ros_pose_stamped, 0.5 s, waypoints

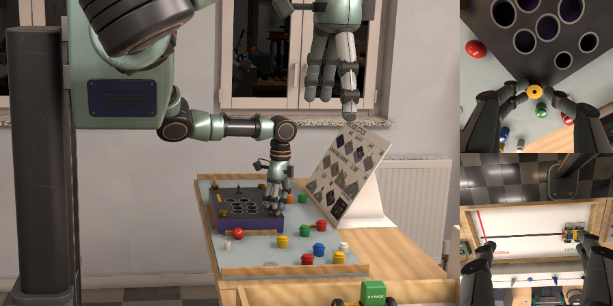R 330 -399 534, 0 0 -100, 0 100 0, 126, tips 0 -75 146, 12 74 147, -12 74 147. L 452 497 82, -1 0 -100, 64 76 -1, 24, tips 0 21 144, 12 -20 146, -12 -20 146. Base. Camera 101 -1175 649, 12 97 -23, 99 -12 2
right_pose: {position: {x: 0.3302, y: -0.3990, z: 0.5342}, orientation: {x: 0.000, y: -1.000, z: 0.000, w: 0.001}}
right_gripper: {position: 0.1261}
right_thumb: {thumb_x: 0.0000, thumb_y: -0.0749, thumb_z: 0.1456}
right_index: {index_x: 0.0115, index_y: 0.0737, index_z: 0.1467}
right_middle: {middle_x: -0.0115, middle_y: 0.0737, middle_z: 0.1467}
left_pose: {position: {x: 0.4519, y: 0.4965, z: 0.0815}, orientation: {x: -0.343, y: -0.939, z: 0.002, w: 0.002}}
left_gripper: {position: 0.0237}
left_thumb: {thumb_x: 0.0000, thumb_y: 0.0209, thumb_z: 0.1441}
left_index: {index_x: 0.0115, index_y: -0.0196, index_z: 0.1460}
left_middle: {middle_x: -0.0115, middle_y: -0.0203, middle_z: 0.1457}
base: {forward: 0.0000, left: 0.0000, turn_left: 0.000}

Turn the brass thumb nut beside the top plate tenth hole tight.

right_pose: {position: {x: 0.3300, y: -0.3990, z: 0.5342}, orientation: {x: 0.000, y: -1.000, z: 0.000, w: 0.001}}
left_pose: {position: {x: 0.4494, y: 0.4967, z: 0.0819}, orientation: {x: 0.230, y: -0.973, z: 0.002, w: 0.003}}
left_gripper: {position: 0.0290}
left_thumb: {thumb_x: 0.0000, thumb_y: 0.0235, thumb_z: 0.1452}
left_index: {index_x: 0.0115, index_y: -0.0221, index_z: 0.1460}
left_middle: {middle_x: -0.0115, middle_y: -0.0225, middle_z: 0.1462}
base: {forward: -0.0001, left: 0.0001, turn_left: 0.000}
